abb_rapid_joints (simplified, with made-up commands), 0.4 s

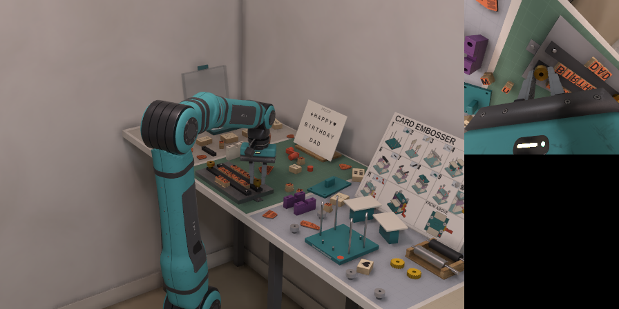R joints -8 -13 124 0 69 -18, 496 58 851, 0 0 -100, -44 90 0, 25. Camera -1311 -1061 1904, 75 51 -41, 56 -83 0
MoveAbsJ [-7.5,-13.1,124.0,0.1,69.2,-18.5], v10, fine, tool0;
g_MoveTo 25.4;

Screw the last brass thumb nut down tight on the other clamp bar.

MoveAbsJ [-7.3,-13.2,124.1,0.2,69.0,38.4], v10, fine, tool0;
g_MoveTo 0.0;
